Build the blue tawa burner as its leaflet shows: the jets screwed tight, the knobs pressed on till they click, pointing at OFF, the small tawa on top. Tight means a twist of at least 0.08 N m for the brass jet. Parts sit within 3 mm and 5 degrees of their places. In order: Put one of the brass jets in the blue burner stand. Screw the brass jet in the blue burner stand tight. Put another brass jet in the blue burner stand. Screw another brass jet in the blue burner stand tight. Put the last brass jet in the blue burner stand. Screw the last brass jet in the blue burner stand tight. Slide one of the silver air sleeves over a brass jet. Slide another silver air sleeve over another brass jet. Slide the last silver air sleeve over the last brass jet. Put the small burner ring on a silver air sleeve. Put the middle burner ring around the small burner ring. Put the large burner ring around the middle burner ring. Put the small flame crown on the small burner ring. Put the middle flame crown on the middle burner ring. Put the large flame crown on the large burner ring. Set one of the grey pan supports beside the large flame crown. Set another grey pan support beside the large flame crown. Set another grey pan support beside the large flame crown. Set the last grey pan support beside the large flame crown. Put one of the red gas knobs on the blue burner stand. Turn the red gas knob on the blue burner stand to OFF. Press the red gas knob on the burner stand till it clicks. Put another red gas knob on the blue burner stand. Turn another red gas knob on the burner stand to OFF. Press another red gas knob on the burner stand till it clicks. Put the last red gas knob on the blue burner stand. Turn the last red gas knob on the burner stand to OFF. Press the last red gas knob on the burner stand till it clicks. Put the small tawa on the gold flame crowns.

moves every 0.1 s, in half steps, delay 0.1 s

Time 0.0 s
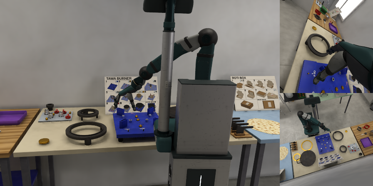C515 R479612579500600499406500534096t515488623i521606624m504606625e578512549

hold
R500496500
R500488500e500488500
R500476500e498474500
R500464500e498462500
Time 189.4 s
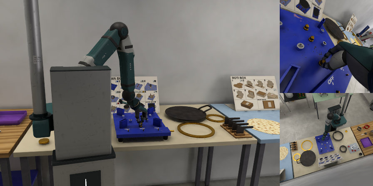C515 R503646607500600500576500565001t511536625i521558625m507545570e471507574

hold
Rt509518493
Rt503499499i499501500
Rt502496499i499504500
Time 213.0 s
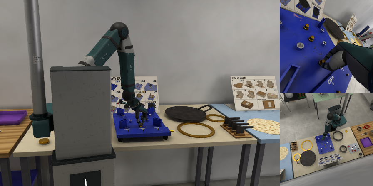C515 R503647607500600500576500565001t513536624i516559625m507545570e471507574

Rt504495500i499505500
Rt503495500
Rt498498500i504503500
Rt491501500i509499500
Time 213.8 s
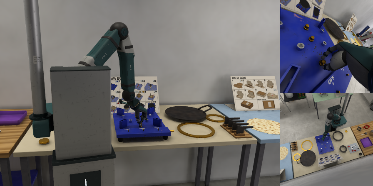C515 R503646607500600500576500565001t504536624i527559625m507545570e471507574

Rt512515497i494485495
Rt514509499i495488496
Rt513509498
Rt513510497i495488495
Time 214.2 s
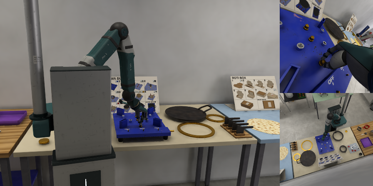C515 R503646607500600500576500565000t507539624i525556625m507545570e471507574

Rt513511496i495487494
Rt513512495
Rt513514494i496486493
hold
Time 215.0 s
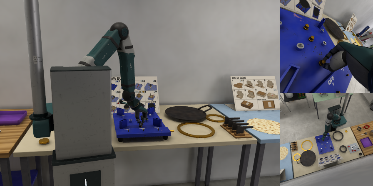C515 R503647607500600500576500566000t508537623i517559625m507545570e471508574

Rt509494501i499506500
Rt502497500i502503500
Rt493500500i506501500
Rt488503500i510497500
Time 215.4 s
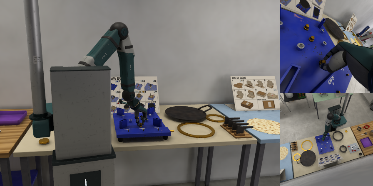C515 R503646607500600500576500565008t516531624i517564625m507545570e471507574

Rt488506500i510495500
Rt495507500i506493500
Rt504511499i499489498
Rt511515497i494485495
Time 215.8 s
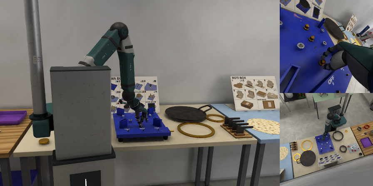C515 R503646607500600500576500565000t504537624i528558625m507545570e471507574

Rt512514496i493485494
Rt513509498i495489496
hold
Rt514511497i496489495
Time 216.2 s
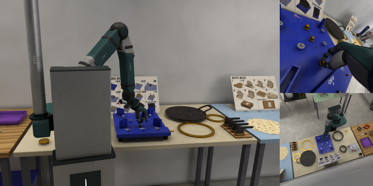C515 R503646607500600500576500566000t506539624i524556625m507545570e471507574

Rt514512496i496488494
Rt514513495i496487494
Rt514515494i497486494
hold
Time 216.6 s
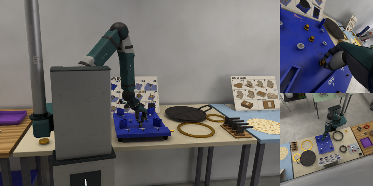C515 R503647607500600500576500565000t507538624i520558625m507545570e471507574

Ri499485494
hold
Rt509495501i498504500
Rt509492501i498507500
Rt508493501i500506500
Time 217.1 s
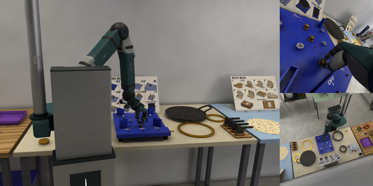C515 R503647607500600500576500565002t509535624i516560625m507545570e471507574

Rt499498500i505502500
Rt491502500i510498500
Rt488505500i511495500
Rt492507500i507494500
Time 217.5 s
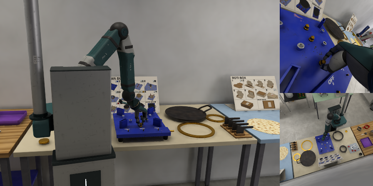C515 R503646607500600500576500565008t511531624i521563625m507545570e471507574

Rt500509499i500492499
Rt509513498i495487496
Rt512515497i494485495
Rt513509498i495489496
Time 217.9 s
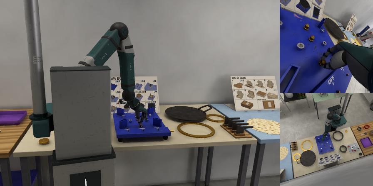C515 R503646607500600500576500565000t506539624i526556625m507545570e471507574

Rt513510498
Rt513510497
Rt513512496i496488495
Rt514513495i496487494
Rt514514494
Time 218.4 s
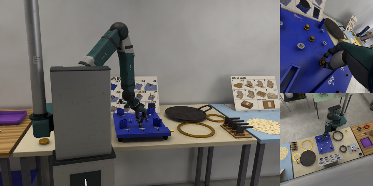C515 R503646607500600500575500566000t507538624i523557625m507545570e471507574

Rt514515494i497486493
hold
Ri499485494
Rt509512496i500487495
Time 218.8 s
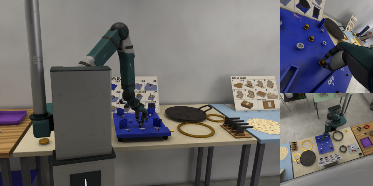C515 R503647607500600500576500565000t508538623i518558625m507545570e471508574

Rt509503499i499496498
Rt509494501i498505500
Rt509493501i498506500
hold
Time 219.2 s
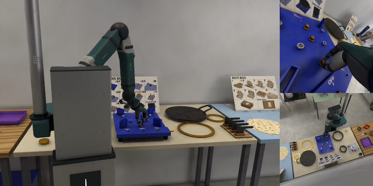C515 R503646607500600500576500566006t514533624i515562625m507545570e471507574

Rt502498500i500502500
Rt500499500
hold
Rm500500501
Rt499499500m499499504
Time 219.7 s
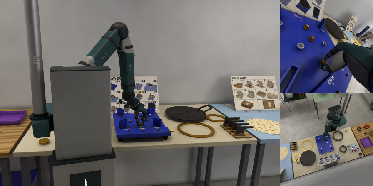C515 R503646607500600500576500565009t516531624i515564625m507545570e471507574

hold
Rt499497500i500502500m499499503
R500502500
hold
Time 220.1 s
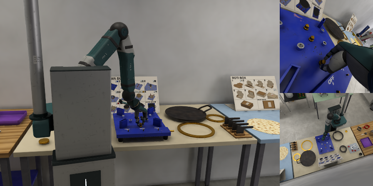C515 R503647607500600500576500565011t515528624i516565625m506544574e471507574

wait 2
R500502500
hold
R500502500
hold
